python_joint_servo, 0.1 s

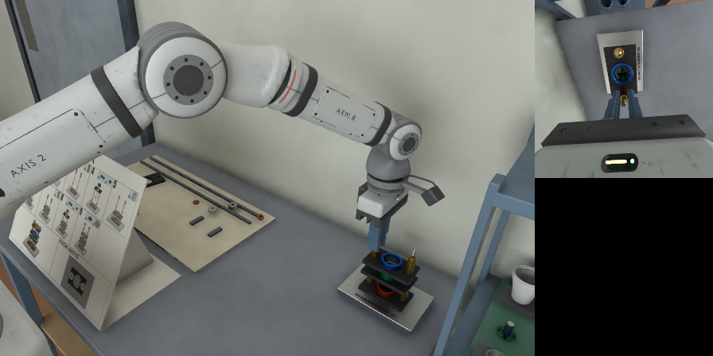R joints 26 60 59 -1 61 65, 694 -316 128, 0 -2 -100, -100 1 0, 13. Torso joints 558. Base. Camera 93 -557 629, 65 57 -51, 66 -75 0
arm.servo_j([0.457, 1.040, 1.036, -0.021, 1.059, 1.137])
arm.gripper.move(0.013)
torso.move(0.558)
base.move(0.000, 0.000, 0.000)

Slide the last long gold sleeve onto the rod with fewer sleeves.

arm.servo_j([0.457, 1.039, 1.037, -0.020, 1.060, 1.137])
arm.gripper.move(0.028)
